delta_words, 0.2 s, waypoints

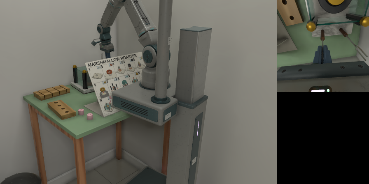R -196 439 1674, 11 99 9, -61 -1 79, 3. Base. Camera 617, 1 37 93, 100 -2 0

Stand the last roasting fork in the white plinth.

R down 5 cw 1 close 3 B500500500
